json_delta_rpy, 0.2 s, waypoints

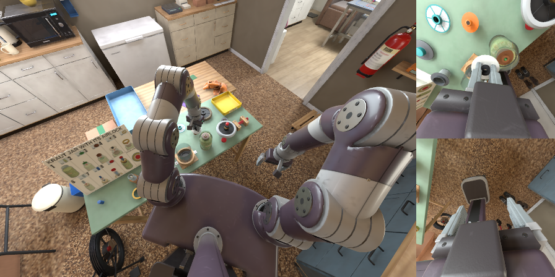R 301 -204 296, 0 0 -100, 0 -100 0, 94. L 462 222 215, 1 0 -100, -18 -98 -1, 21. Base. Camera 7 18 937, 48 14 -87, 27 -96 0

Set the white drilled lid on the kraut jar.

{"right": {"position": {"x": 0.2, "y": -0.3, "z": 0.0}}, "left": {"position": {"x": 1.5, "y": -38.4, "z": 11.2}, "rotation": {"roll": -0.5, "pitch": 0.3, "yaw": 0.0}, "grip": 0.00}}
